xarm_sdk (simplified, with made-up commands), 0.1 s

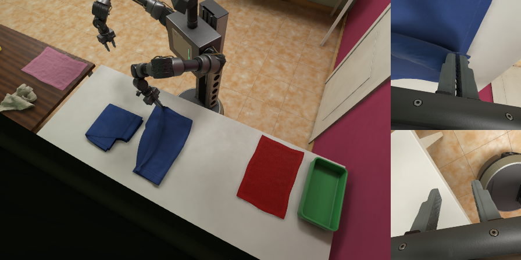R 480 -397 167, 0 0 -100, -98 -21 0, 43. L 445 175 82, -26 39 -88, -89 -45 6, 4. Base. Camera 737 940 1272, -28 -36 -89, -80 60 1
right.set_servo_cartesian([480.3, -397.3, 167.3, 179.9, 0.3, -77.6])
right.set_gripper_position(334)
left.set_servo_cartesian([444.8, 175.2, 81.8, 175.9, 28.0, -64.9])
left.set_gripper_position(30)
base.move(0.0, 0.0, 0.0)

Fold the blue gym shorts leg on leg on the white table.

right.set_servo_cartesian([480.6, -396.9, 167.4, 179.9, 0.3, -77.6])
left.set_servo_cartesian([446.2, 171.4, 78.1, 176.7, 29.9, -64.9])
left.set_gripper_position(0)
